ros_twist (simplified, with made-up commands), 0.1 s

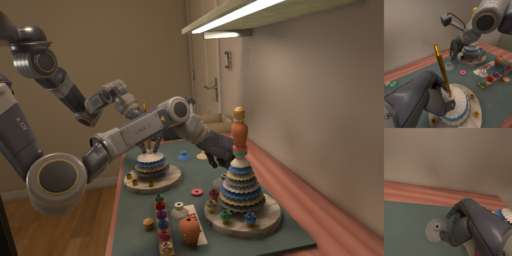R 628 -101 924, 14 38 -91, 95 -33 0, 19, tips 15 23 124, 15 71 126, 6 43 74, -10 40 66, -21 39 60. L 425 16 960, -7 -44 -89, -99 17 0, 9, tips 15 -28 124, 16 -61 126, 7 -44 66, -10 -41 59, -22 -41 54. Base. Camera 422 -805 1245, 16 95 -27, 98 -19 -7

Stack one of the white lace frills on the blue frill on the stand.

right_twist: {linear: {x: 0.013, y: 0.006, z: -0.015}, angular: {x: -0.03, y: 0.00, z: -0.06}}
right_gripper: {position: 0.020}
right_thumb: {thumb_x: 0.000, thumb_y: 0.000, thumb_z: 0.000}
right_index: {index_x: 0.000, index_y: 0.000, index_z: 0.000}
right_middle: {middle_x: 0.000, middle_y: 0.000, middle_z: 0.000}
right_ring: {ring_x: 0.000, ring_y: 0.000, ring_z: 0.000}
right_little: {little_x: 0.000, little_y: 0.000, little_z: 0.000}
left_twist: {linear: {x: 0.000, y: 0.000, z: 0.000}, angular: {x: -0.02, y: -0.05, z: 0.02}}
left_gripper: {position: 0.012}
left_thumb: {thumb_x: 0.000, thumb_y: 0.012, thumb_z: 0.001}
left_index: {index_x: 0.001, index_y: -0.014, index_z: 0.002}
left_middle: {middle_x: 0.000, middle_y: 0.000, middle_z: 0.000}
left_ring: {ring_x: 0.000, ring_y: 0.000, ring_z: 0.000}
left_little: {little_x: 0.000, little_y: 0.000, little_z: 0.000}
cmd_vel: {linear: {x: 0.000, y: 0.000}, angular: {z: 0.00}}
